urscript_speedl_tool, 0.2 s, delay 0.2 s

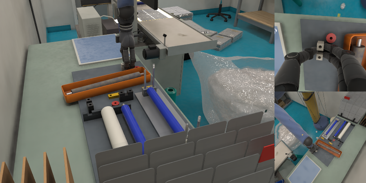R -62 540 1090, -2 100 5, 32 6 -94, 15, tips 0 -19 176, 15 18 177, -15 18 177. Base. Camera 1442, -1 54 84, 100 2 0

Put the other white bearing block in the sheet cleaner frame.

speedl(in_tool([0.006, 0.088, -0.140, 0.00, 0.00, 0.00]), a=5)
rq_move(255)
set_thumb([0.000, 0.000, 0.000])
set_index([0.000, 0.000, 0.000])
set_middle([0.000, 0.000, 0.000])
set_base([0.000, 0.000, 0.00])
